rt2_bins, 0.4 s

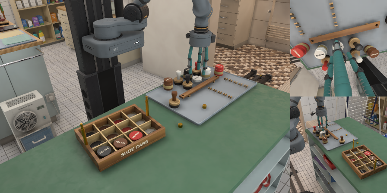R 443 271 79, -1 -1 -100, 50 -86 0, 61. Base. Camera 1102 -609 602, -66 53 -53, 65 76 -5

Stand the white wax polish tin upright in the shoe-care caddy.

0 128 128 119 128 128 129 134 128 128 128
